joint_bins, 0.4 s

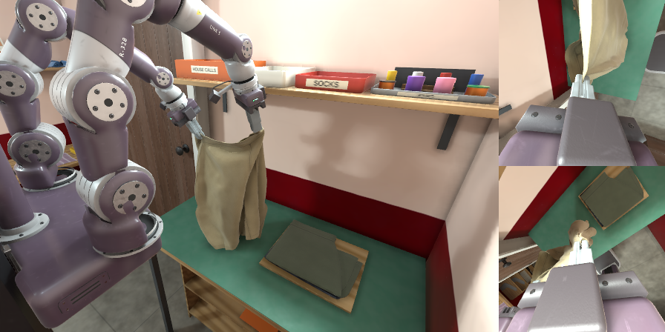R joints 5 1 11 102 -1 45 26, 471 -230 517, 37 -4 -93, -48 -86 -15, 3. L joints -25 1 23 104 1 24 -80, 460 4 450, 43 -20 -88, -86 19 -46, 2. Torso joints 870. Base. Camera -112 -598 717, 75 50 -43, 56 -83 1

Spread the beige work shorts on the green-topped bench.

128 128 128 128 128 128 128 0 130 126 122 125 128 147 110 8 128 128 128 128
